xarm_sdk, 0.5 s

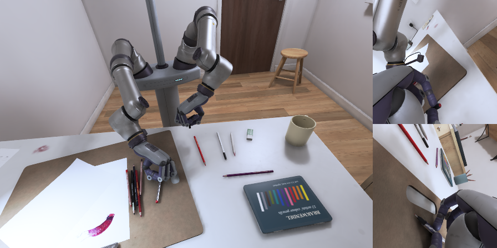R 824 -137 2, 50 -17 -85, 50 86 12, 0, tips 17 40 113, 24 59 114, 5 33 88, -11 29 79. L 653 18 67, 19 -5 -98, -3 100 -5, 0, tips 17 -41 113, 24 -59 114, 5 -32 79, -11 -28 71. Camera 1182 -85 542, -75 13 -64, 24 97 -9
right.set_servo_cartesian([823.9, -137.2, 1.8, 171.9, 30.7, 145.7])
right.set_gripper_position(0)
right.move_thumb(17.2, 40.4, 113.4)
right.move_index(23.8, 58.6, 113.5)
right.move_middle(5.5, 33.5, 88.5)
right.move_ring(-10.9, 28.5, 78.7)
left.set_servo_cartesian([652.9, 18.1, 67.2, -176.8, 10.8, -177.6])
left.set_gripper_position(0)
left.move_thumb(17.0, -41.0, 113.2)
left.move_index(23.7, -58.5, 114.1)
left.move_middle(5.5, -31.9, 78.8)
left.move_ring(-11.0, -27.8, 71.0)

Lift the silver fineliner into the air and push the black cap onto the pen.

right.set_servo_cartesian([773.2, -122.9, -2.8, 177.7, 16.6, 147.0])
right.set_gripper_position(4)
right.move_thumb(17.2, 42.2, 111.9)
right.move_index(23.8, 57.1, 113.3)
right.move_middle(5.5, 32.6, 87.5)
right.move_ring(-10.9, 28.5, 77.1)
left.move_thumb(17.1, -44.9, 110.2)
left.move_index(23.7, -56.1, 113.3)
left.move_middle(5.5, -31.8, 78.6)
left.move_ring(-11.0, -28.3, 71.4)
